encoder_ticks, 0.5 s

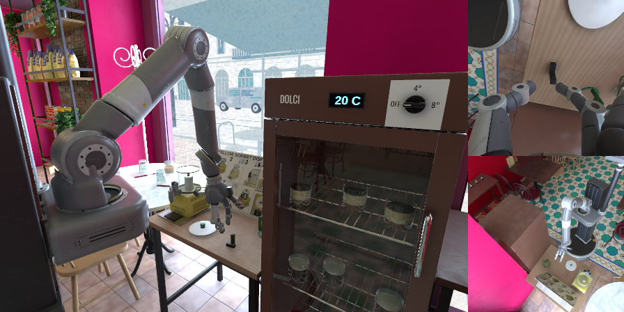R joints -6 44 14 121 -68 27 38, 511 100 113, 12 -15 -98, 87 50 3, 35, tips 0 -31 176, 30 125 157, 0 28 178, -30 125 157. Torso joints 801. Base. Camera -32 -650 639, 60 76 -26, 78 -62 -1
1981,2544,2213,3425,1271,2358,2482,35,0,-31,176,30,125,157,0,28,178,-30,125,157,801,0,0,2048

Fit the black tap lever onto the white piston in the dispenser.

2008,2592,2215,3368,1281,2346,2443,36,0,-31,176,30,125,157,0,29,178,-30,125,157,801,0,0,2048
